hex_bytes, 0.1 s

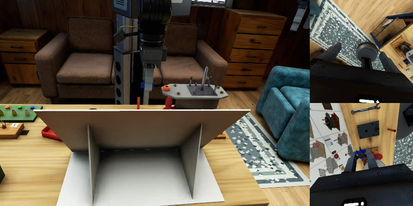R 1 276 539, 0 100 0, -15 0 99, 28. L 565 116 796, 0 100 0, -80 0 -61, 110. Base. Camera 484, 4 54 84, 100 -8 0

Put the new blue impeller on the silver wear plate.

6F583378F800800800C90800800800800800800000800800800
